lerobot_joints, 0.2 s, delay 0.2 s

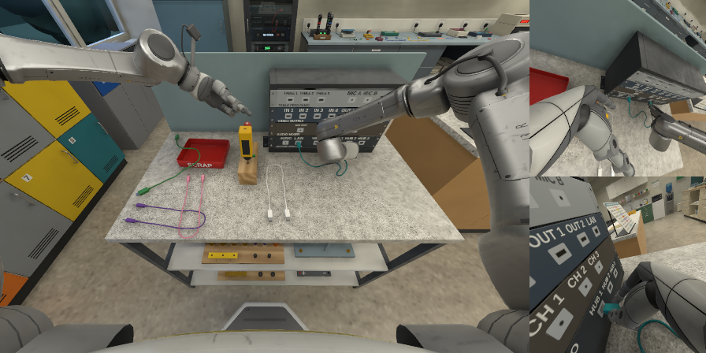R joints 97 45 -122 90 -134 75 19, 745 -326 925, 81 -2 -59, -6 -100 -4, 5, tips 16 33 134, 18 58 136, 7 49 68, -11 47 60. L joints 101 67 -103 96 -36 36 -122, 619 55 1158, -31 -85 -43, -81 0 59, 74, tips 9 10 133, 17 -112 134, 6 -47 80, -11 -43 72. Torso joints 714. Base. Head 0 48. Camera 134 0 1411, 67 0 -74, 0 -100 0
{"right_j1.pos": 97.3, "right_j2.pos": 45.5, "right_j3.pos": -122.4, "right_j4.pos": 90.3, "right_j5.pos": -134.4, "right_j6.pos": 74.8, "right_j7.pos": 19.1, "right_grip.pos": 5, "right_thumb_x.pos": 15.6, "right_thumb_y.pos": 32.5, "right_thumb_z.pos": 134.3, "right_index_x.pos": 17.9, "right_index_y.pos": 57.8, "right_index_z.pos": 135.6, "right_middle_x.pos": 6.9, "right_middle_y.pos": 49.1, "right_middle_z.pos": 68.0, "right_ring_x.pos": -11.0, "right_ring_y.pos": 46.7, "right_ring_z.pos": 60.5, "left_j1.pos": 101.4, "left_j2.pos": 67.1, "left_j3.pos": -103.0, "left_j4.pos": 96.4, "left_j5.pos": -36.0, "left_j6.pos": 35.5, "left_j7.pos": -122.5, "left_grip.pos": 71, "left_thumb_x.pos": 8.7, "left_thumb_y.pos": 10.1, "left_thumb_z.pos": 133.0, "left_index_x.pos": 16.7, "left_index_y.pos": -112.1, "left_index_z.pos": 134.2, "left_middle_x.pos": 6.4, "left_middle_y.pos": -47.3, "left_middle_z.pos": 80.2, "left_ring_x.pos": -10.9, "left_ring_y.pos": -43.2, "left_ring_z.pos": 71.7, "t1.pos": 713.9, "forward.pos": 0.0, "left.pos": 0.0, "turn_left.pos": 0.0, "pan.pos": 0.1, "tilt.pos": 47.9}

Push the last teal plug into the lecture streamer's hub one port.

{"right_j1.pos": 96.8, "right_j2.pos": 44.8, "right_j3.pos": -122.0, "right_j4.pos": 87.7, "right_j5.pos": -134.0, "right_j6.pos": 73.6, "right_j7.pos": 17.6, "right_grip.pos": 0, "right_thumb_x.pos": 20.5, "right_thumb_y.pos": 66.1, "right_thumb_z.pos": 120.5, "right_index_x.pos": 24.2, "right_index_y.pos": 25.7, "right_index_z.pos": 117.7, "right_middle_x.pos": 6.9, "right_middle_y.pos": 48.8, "right_middle_z.pos": 67.2, "right_ring_x.pos": -11.0, "right_ring_y.pos": 46.7, "right_ring_z.pos": 60.6, "left_j1.pos": 101.2, "left_j2.pos": 66.8, "left_j3.pos": -102.9, "left_j4.pos": 96.0, "left_j5.pos": -35.8, "left_j6.pos": 35.7, "left_j7.pos": -122.7, "left_grip.pos": 71, "left_thumb_x.pos": 8.8, "left_thumb_y.pos": 10.0, "left_thumb_z.pos": 133.1, "left_index_x.pos": 17.0, "left_index_y.pos": -112.4, "left_index_z.pos": 134.8, "left_middle_x.pos": 6.4, "left_middle_y.pos": -47.3, "left_middle_z.pos": 80.2, "left_ring_x.pos": -11.0, "left_ring_y.pos": -43.2, "left_ring_z.pos": 71.6, "t1.pos": 713.9, "forward.pos": 0.0, "left.pos": -0.1, "turn_left.pos": 0.0, "pan.pos": 0.1, "tilt.pos": 47.7}
